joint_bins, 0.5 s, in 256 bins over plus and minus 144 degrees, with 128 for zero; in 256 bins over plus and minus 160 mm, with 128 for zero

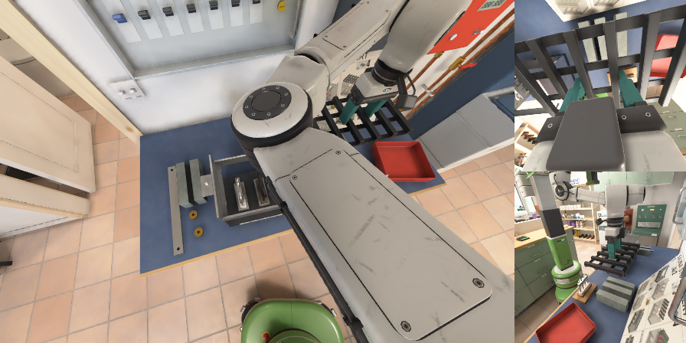R joints -35 75 81 83 -74 -97 -62, 854 -76 269, 0 1 -100, 28 -96 -1, 63. Torso joints 532. Camera 502 197 650, 41 1 -91, 3 -100 0

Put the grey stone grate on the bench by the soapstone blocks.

134 122 131 118 133 136 131 135 127
